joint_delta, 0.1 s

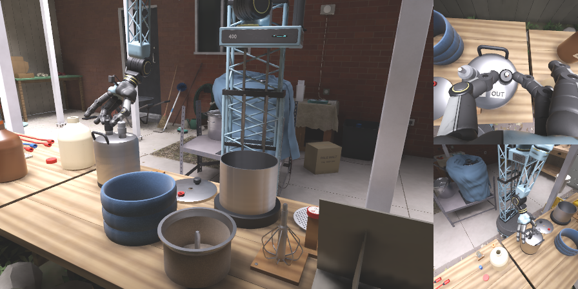R joints 41 65 -15 116 -44 -49 102, 538 -464 257, 63 -16 -76, -21 -98 3, 26, tips 0 -26 175, 30 95 176, 0 24 178, -30 101 174. Torso joints 821. Camera 1492 297 507, -91 -29 -29, -31 95 1

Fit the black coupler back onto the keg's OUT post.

R504487497516495495496503t500497500i500506497m500503500r500502500
